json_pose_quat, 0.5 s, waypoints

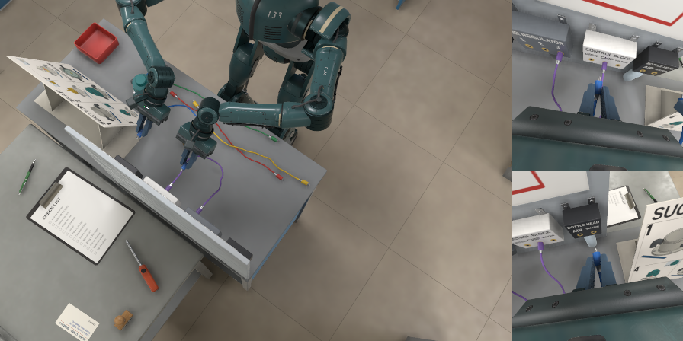R 624 -82 1094, 62 -4 -78, 1 -100 6, 12. L 625 98 1096, 61 -3 -79, -3 -100 2, 13. Base. Camera 865 513 2431, -25 -16 -95, -59 81 2
{"right": {"position": [0.624, -0.082, 1.094], "rotation": [0.029, 0.944, 0.016, 0.327], "gripper": 0.012}, "left": {"position": [0.625, 0.098, 1.096], "rotation": [0.012, 0.946, -0.010, 0.324], "gripper": 0.013}, "base": [0.000, 0.000, 0.000]}

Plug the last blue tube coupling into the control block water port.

{"right": {"position": [0.649, -0.080, 1.039], "rotation": [0.043, 0.944, 0.024, 0.325], "gripper": 0.000}, "left": {"position": [0.626, 0.098, 1.064], "rotation": [0.018, 0.945, -0.004, 0.325], "gripper": 0.000}}
